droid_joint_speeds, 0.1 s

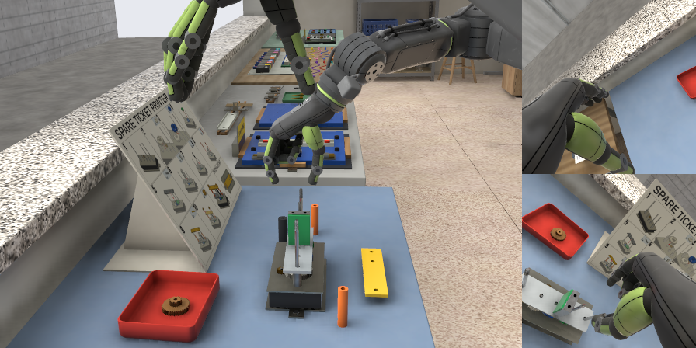R joints 108 70 -109 112 66 -61 53, 508 -325 177, 1 0 -100, 100 -6 1, 31, tips 15 15 124, 15 79 125, 6 43 74, -10 40 66, -21 39 59. L joints 111 20 -73 79 -107 98 -124, 550 67 410, 0 0 -100, -100 0 0, 96, tips 15 12 123, 21 -106 124, 4 -106 125, -13 -107 122, -28 -104 102. Torso joints 415. Base. Camera 503 619 513, 6 -94 -33, -100 -5 -3

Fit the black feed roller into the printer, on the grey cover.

[-0.17, 0.17, 0.04, -0.54, 0.24, 0.33, -0.71, 0.68, 0.000, 0.000, 0.000, 0.000, 0.000, 0.000, 0.000, 0.000, 0.000, 0.000, 0.000, 0.000, 0.000, 0.000, 0.000, 0.00, 0.01, 0.00, 0.01, 0.00, 0.00, 0.00, 0.00, 0.000, 0.000, 0.000, 0.000, 0.000, 0.000, 0.000, 0.000, 0.000, 0.000, 0.000, 0.000, 0.000, 0.000, 0.000, 0.000, 0.000, 0.000, 0.00]
